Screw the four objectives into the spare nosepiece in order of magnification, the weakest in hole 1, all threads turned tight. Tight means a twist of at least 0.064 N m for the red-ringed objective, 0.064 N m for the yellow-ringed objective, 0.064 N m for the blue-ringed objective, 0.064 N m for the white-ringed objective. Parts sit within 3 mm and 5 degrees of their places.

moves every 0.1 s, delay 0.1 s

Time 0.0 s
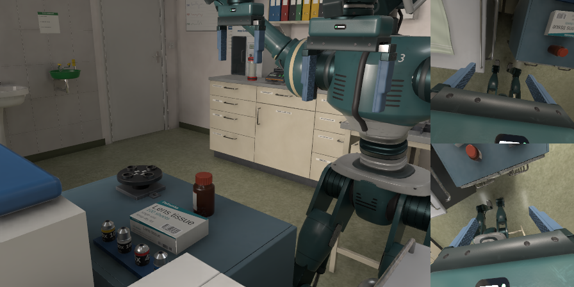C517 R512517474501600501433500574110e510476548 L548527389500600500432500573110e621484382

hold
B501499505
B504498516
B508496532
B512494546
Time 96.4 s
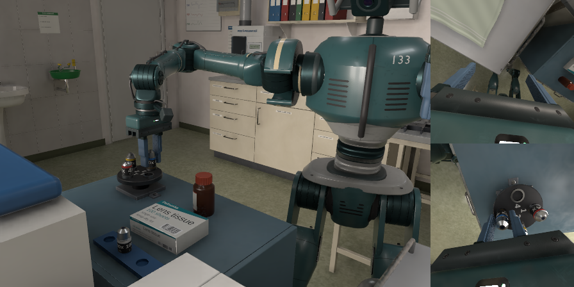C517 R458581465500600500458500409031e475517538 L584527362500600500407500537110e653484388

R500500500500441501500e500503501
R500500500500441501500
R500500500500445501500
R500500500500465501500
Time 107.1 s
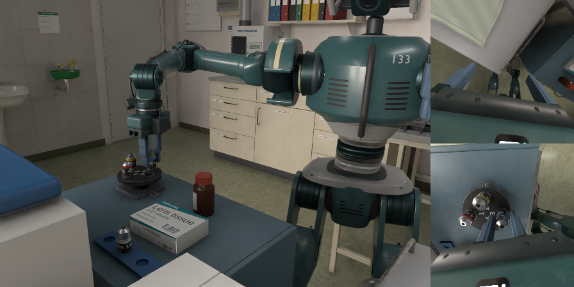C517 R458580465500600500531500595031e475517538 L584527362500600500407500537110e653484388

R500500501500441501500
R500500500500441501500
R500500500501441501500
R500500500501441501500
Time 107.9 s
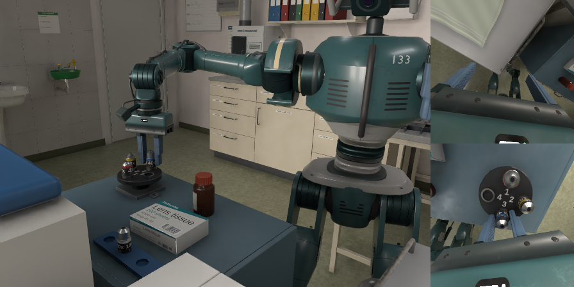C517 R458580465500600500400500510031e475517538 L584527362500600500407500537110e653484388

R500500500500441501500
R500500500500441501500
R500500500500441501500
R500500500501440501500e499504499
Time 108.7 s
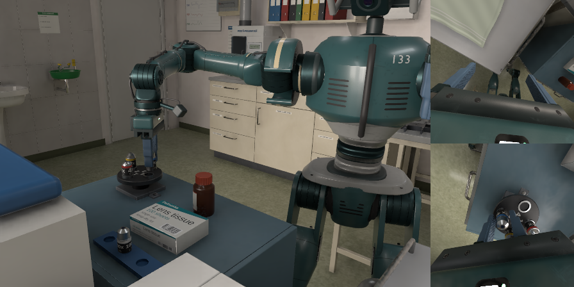C517 R458580465500600500513500401031e475518538 L584527362500600500407500537110e653484388

R500500500500445501500
R500500500500466500500
R500500500500488500500
hold
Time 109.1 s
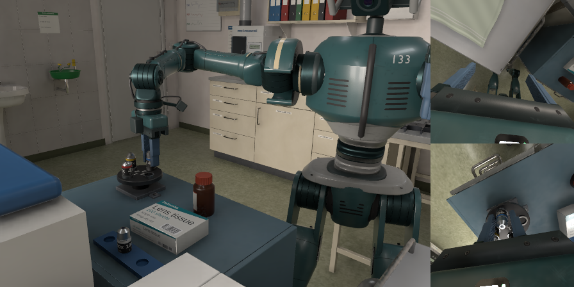C517 R458580465500600500562500421031e475517538 L584527362500600500407500537110e653484388

hold
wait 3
R500501500
hold
hold
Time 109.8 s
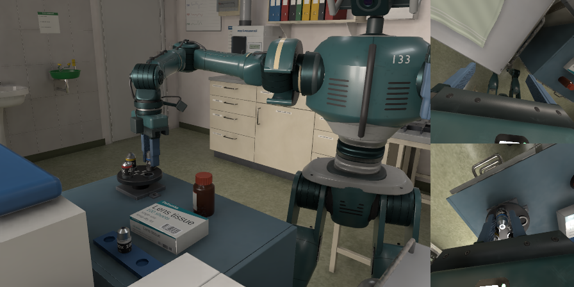C517 R458580465500600500561500421031e475517538 L584527362500600500407500537110e653484388

hold
R500500500500503500489
R500500500500509500500
R500500500500527500500e500503501
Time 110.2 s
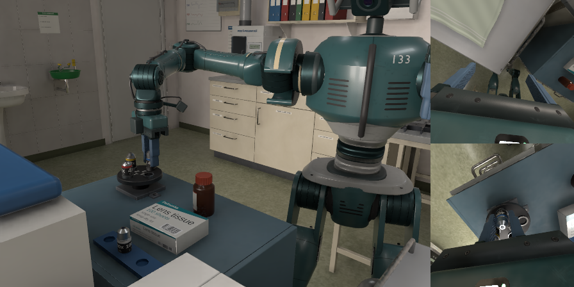C517 R458581465500600500556500417024e475517538 L584527362500600500407500537110e653484388

R500500500500545499495
R500500500500553499500
R500500500500555500500
R500500500499555500500
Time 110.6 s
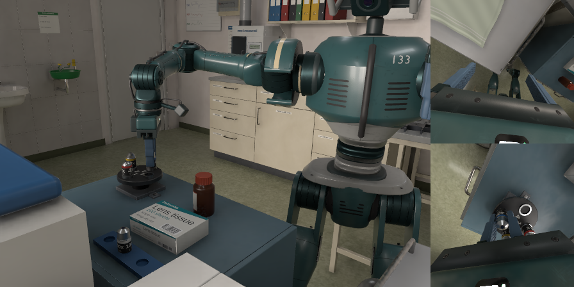C517 R458581465500600500485500401023e475517538 L584527362500600500407500537110e653484388

R500500500499555499500
R500500500499556499500e500501500
R500500500499556500500
R500500500499555500500
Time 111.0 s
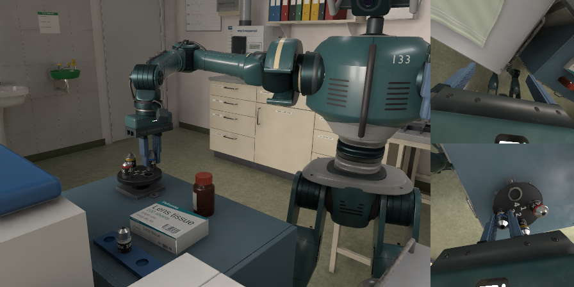C517 R458581465500600500416500445023e475517538 L584527362500600500407500537110e653484388

R500500500499555499500
R500500500499555499500
R500500500499555500500e500503500
R500500500500556500500
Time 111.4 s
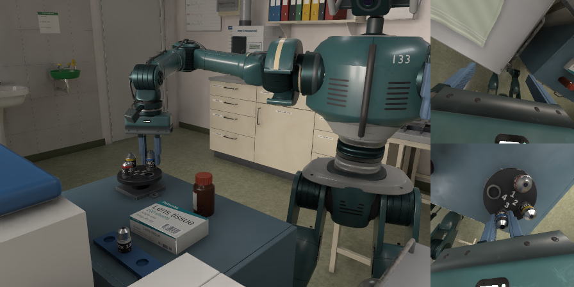C517 R458581465500600500403500525023e475517538 L584527362500600500407500537110e653484388

R500500500499556499500
R500500500499555499500
R500500500500555499500
R500500500499555499500
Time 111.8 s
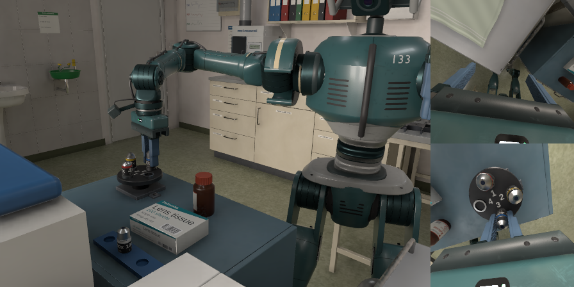C517 R457581465500600500455500589023e475517537 L584527362500600500407500537110e653484388

R500500500499555499500
R500499500499556499500
R500499500499555499500e500503500
R500499500499552499500
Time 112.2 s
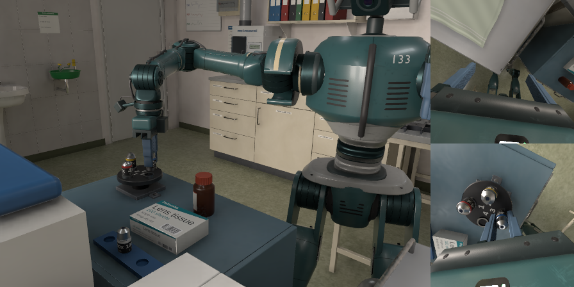C517 R458581465500600500536500593023e475517537 L584527362500600500407500537110e653484388

R500499500499548500500
R500499500499541500500
R500499500499534500500
R500499500499527500500
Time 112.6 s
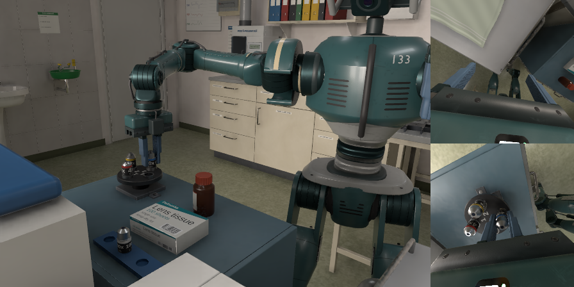C517 R458581465500600500584500554023e475517538 L584527362500600500407500537110e653484388

R500499500500520500500
R500499499500515500500
R500499499499510500500
R500500500499505500500
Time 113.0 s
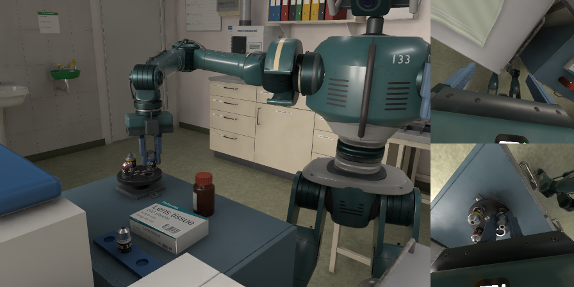C517 R458581465501600500594499534023e475517537 L584527362500600500407500537110e653484388

R500500500500502501500
hold
hold
R500500500500508500500
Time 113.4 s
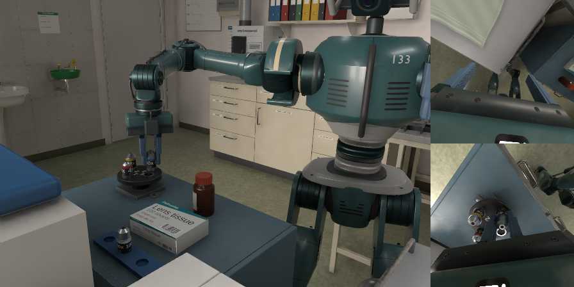C517 R458581465500600500595500532023e475517538 L584527362500600500407500537110e653484388

R500500500500515500500
R500500500500514500500
R500500500500510500500
hold
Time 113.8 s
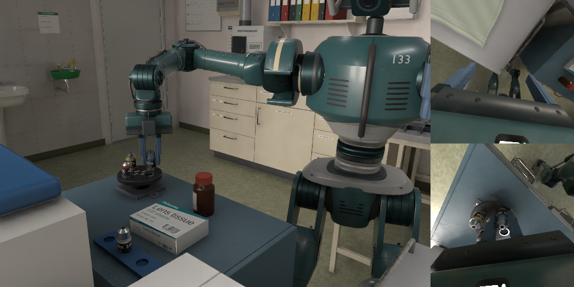C517 R458581465500600500599500514024e475517537 L584527362500600500407500537110e653484388

hold
R500500500499501500514
hold
hold
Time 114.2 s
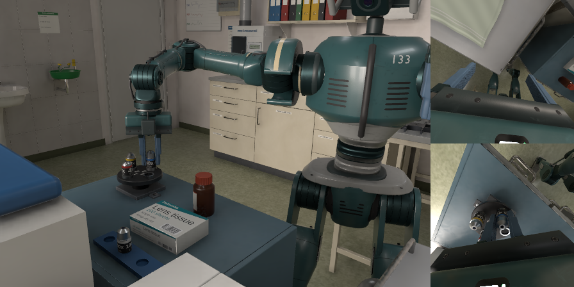C517 R458581465500600500599500513033e475516538 L584527362500600500407500537110e653484388

hold
R500498500
R500492500
R500485499
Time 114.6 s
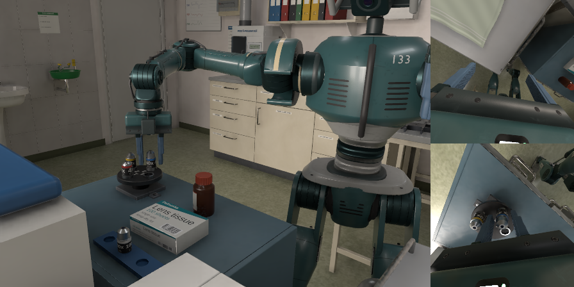C517 R458579465500600500599500512037e475516538 L584527362500600500407500537110e653484388

R500477495500497500500
R500472487501491500500
R500478471501476501500
R500487456500461501500
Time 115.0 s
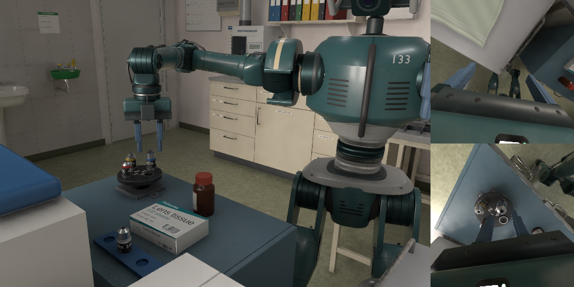C517 R458569458500600500595500530037e472519532 L584526362500600500407500537110e653484388

R501494449500452500500
R500497449500449500500
R500499450500448501500e488515447
R500499450500448501500
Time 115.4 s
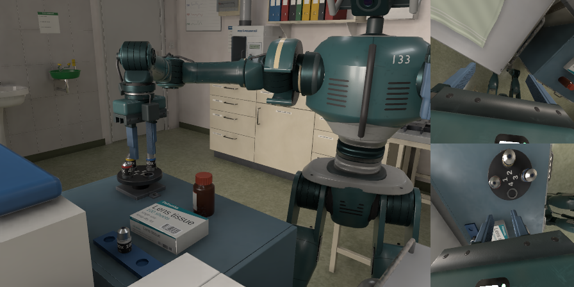C517 R458567436500600500549500587037e464529509 L584527362500600500407500537110e653484388

R500499450500448501500
R501501451500448501500
R501501451500447501500
R500503451500447501500
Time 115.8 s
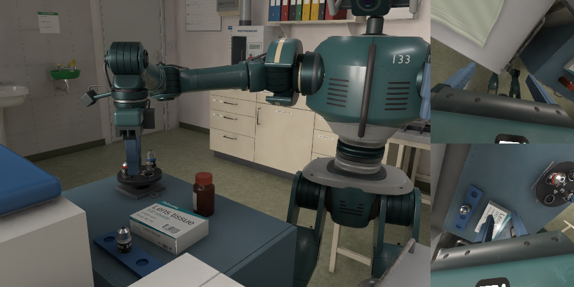C517 R458567414500600500471500596037e464532486 L584527362500600500407500537110e653484388

R500507450500448501500
R500510452499450501500e513496456
R500517459499460501500
R499522468499472501500
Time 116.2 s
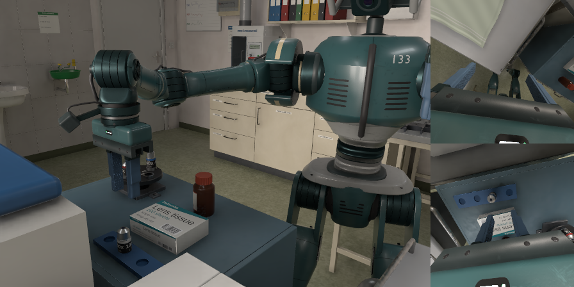C517 R458572393500600500416500554037e470532466 L584527362500600500407500537110e653484388

R499522481500485500500
R499517493500495500500
R499510499
hold
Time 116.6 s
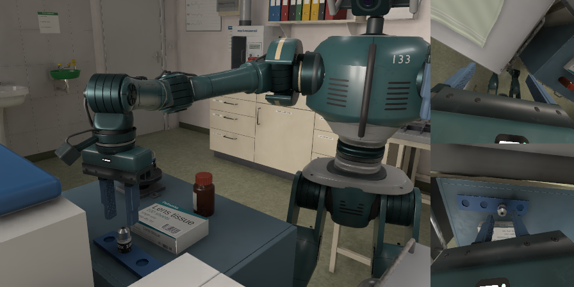C517 R458579388500600501409500541037e473534461 L584527362500600500407500537110e653484388

R500500500
hold
R500501500
R500506500
R500512501
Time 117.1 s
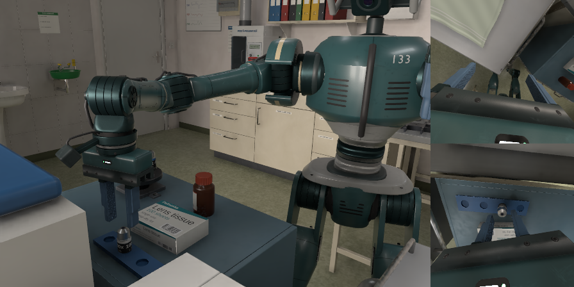C517 R458580388500600500409500542037e473535461 L584527362500600500407500537110e653484388

R500518501
R500521500
R500519499
R500515500
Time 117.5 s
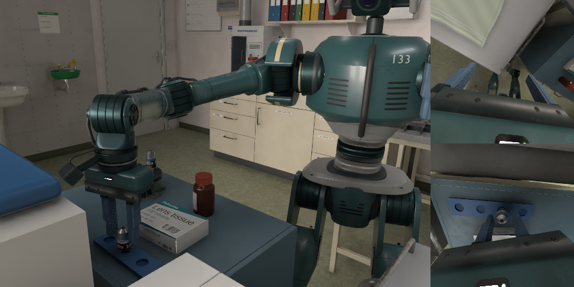C517 R458588388500600500409500542037e473538462 L584527362500600500407500537110e653484388

R500511500
R500508500
hold
hold
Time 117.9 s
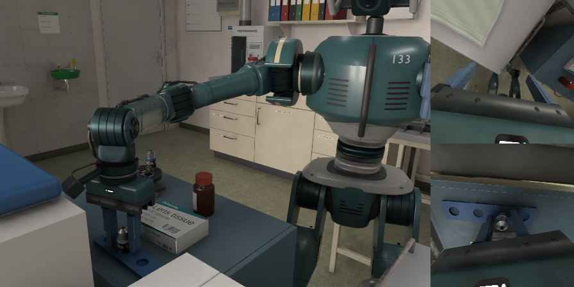C517 R458592388500600500409500542037e473540462 L584527362500600500407500537110e653484388

R500500500
hold
R500500500499500500482
hold
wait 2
